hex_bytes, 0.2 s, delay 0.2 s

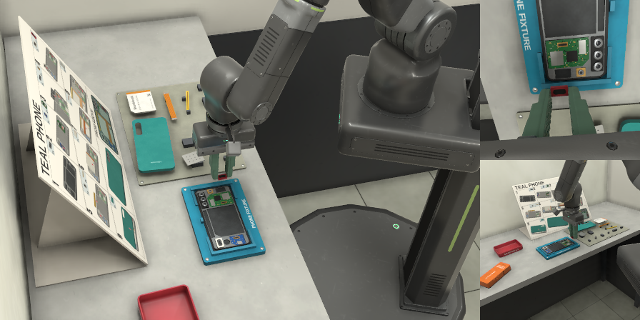R 25 1013 983, 0 100 0, -96 0 -28, 18. Camera 1060, 4 71 71, 100 -6 0

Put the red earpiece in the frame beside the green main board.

80580D844800800800DC2
